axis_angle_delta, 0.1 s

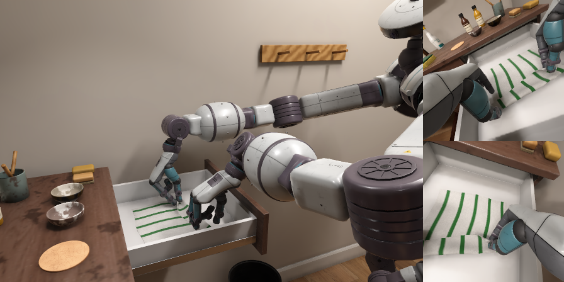R 841 274 760, -45 -7 -89, 78 46 -43, 0, tips 21 46 154, 25 65 155, 9 56 79. L 675 380 775, 9 -7 -99, -65 -76 0, 26, tips 21 -26 153, 22 -90 154, 8 -54 93. Camera 362 1091 1275, 37 -88 -31, -92 -38 -1

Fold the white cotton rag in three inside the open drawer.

right position: 0.0 0.0 0.0; thumb: 0.2 1.7 -0.6; index: 0.3 -1.8 -0.7; middle: 0.0 0.0 0.0
left position: 0.0 0.0 -0.1; rotation: -0.12 -0.07 -0.99 1.4; thumb: 0.0 0.0 0.0; index: 0.0 0.1 0.0; middle: 0.0 0.0 -0.1
